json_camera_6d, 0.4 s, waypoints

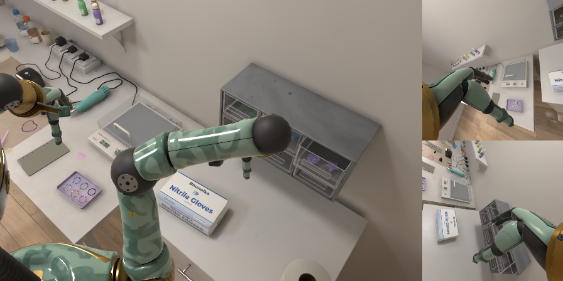R 65 28 644, 1 63 78, -6 -78 63, 76, tips 13 -5 104, 18 83 106, 3 84 105. L -317 -39 698, 0 64 77, 9 77 -63, 81, tips 13 10 103, 18 -89 104, 3 -89 105. Camera 1838, 0 -64 -77
{"right": {"position": [0.065, 0.028, 0.644], "rotation": [-0.998, 0.051, -0.034, -0.061, -0.775, 0.629], "gripper": 0.076, "thumb": [0.013, -0.005, 0.104], "index": [0.018, 0.083, 0.106], "middle": [0.003, 0.084, 0.105]}, "left": {"position": [-0.317, -0.039, 0.698], "rotation": [0.995, -0.071, 0.063, 0.095, 0.768, -0.634], "gripper": 0.081, "thumb": [0.013, 0.010, 0.103], "index": [0.018, -0.089, 0.104], "middle": [0.003, -0.089, 0.105]}}

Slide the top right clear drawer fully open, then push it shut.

{"right": {"position": [0.094, 0.019, 0.678], "rotation": [-0.975, -0.111, 0.194, 0.198, -0.832, 0.519], "gripper": 0.041, "thumb": [0.013, 0.014, 0.105], "index": [0.018, 0.064, 0.105], "middle": [0.003, 0.065, 0.105]}, "left": {"position": [-0.318, -0.039, 0.698], "rotation": [0.995, -0.072, 0.062, 0.095, 0.769, -0.633], "gripper": 0.081, "thumb": [0.013, 0.010, 0.103], "index": [0.018, -0.089, 0.104], "middle": [0.003, -0.089, 0.105]}}
